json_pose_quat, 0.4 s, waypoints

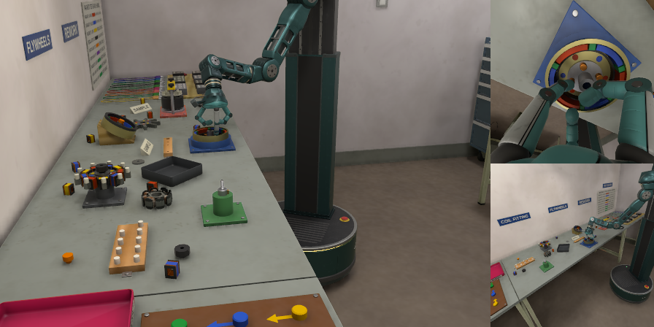R 532 -202 840, 0 0 -100, -83 -56 0, 13, tips 0 -5 155, 17 10 113, -17 10 112. Base. Camera 2051 520 1321, -87 -35 -34, -36 93 -2
{"arm": {"position": [0.532, -0.202, 0.840], "rotation": [0.001, -0.883, 0.469, -0.002], "gripper": 0.013, "thumb": [0.000, -0.005, 0.155], "index": [0.017, 0.010, 0.113], "middle": [-0.017, 0.010, 0.112]}, "base": [0.000, 0.000, 0.000]}

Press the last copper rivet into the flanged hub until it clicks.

{"arm": {"position": [0.506, -0.212, 0.847], "rotation": [-0.001, -0.902, 0.432, -0.001], "gripper": 0.011, "thumb": [0.000, -0.002, 0.153]}}
